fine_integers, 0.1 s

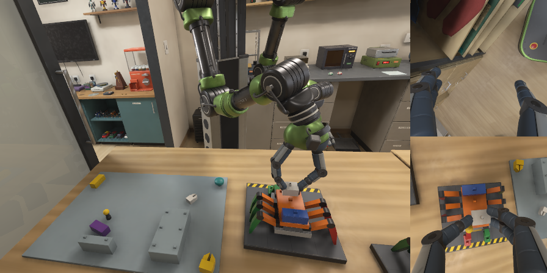R 603 -245 977, 16 -33 -93, -63 -76 16, 24, tips 0 -17 142, 12 22 146, -12 26 147. L 330 221 798, 42 0 -91, -91 0 -42, 126, tips 0 75 145, 12 -74 147, -12 -74 147. Base. Camera 841 -559 1312, -80 35 -48, 44 89 -8
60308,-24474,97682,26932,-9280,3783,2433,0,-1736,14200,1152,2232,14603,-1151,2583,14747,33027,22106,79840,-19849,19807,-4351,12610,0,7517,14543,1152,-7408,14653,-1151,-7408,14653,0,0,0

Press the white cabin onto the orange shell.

57383,-28130,100020,26183,-10329,3901,977,0,1107,12767,1151,-440,13437,-1152,-696,13378,33016,22103,79827,-19851,19808,-4354,12610,0,7519,14542,1152,-7410,14652,-1152,-7410,14652,2,-5,2
